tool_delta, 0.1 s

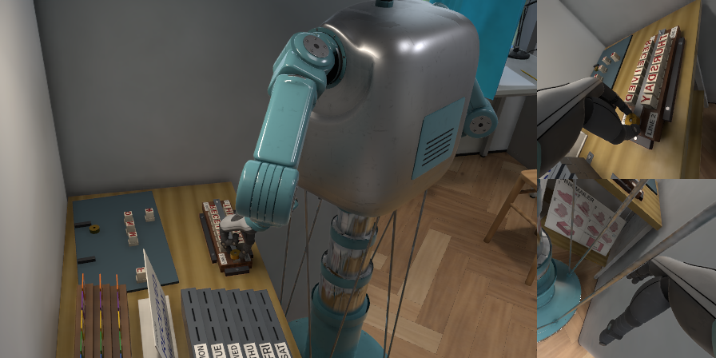R 279 874 1328, 15 99 -1, -98 15 9, 96, tips 15 -12 123, 21 106 124, 4 106 125. L -25 823 972, 0 100 0, 90 0 -43, 10, tips 16 -30 124, 16 -64 125, 7 -45 63. Base. Camera 869, 4 53 85, 100 -7 0

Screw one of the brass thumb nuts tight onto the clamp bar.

R500500500 L500499499500500500499t500501500i500499500m500501500 B500500500
